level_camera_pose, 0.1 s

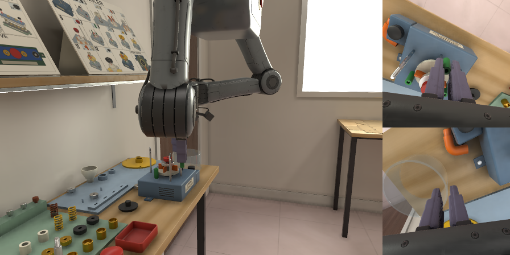R -54 281 1056, 0 100 0, -55 0 -84, 15. L -33 263 867, 0 100 0, -6 0 -100, 13. Base. Camera 383, 0 19 98, 100 1 0
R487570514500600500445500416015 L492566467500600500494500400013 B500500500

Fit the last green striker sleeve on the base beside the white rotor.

L491565469500600500494500400000
